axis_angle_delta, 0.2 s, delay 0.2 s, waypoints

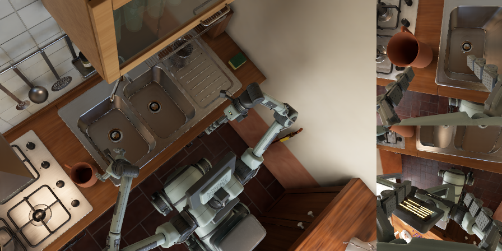R 329 -144 411, 2 47 -88, -6 -88 -47, 116. L 517 283 212, 45 17 -88, 30 -95 -3, 116. Camera 310 290 1548, 8 -29 -95, -64 -75 18

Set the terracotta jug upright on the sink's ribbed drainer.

right position: -0.5 -0.2 0.1; rotation: 0.22 0.96 0.16 0.8
left position: -1.8 4.3 -0.7; rotation: 0.31 -0.88 0.36 17.2
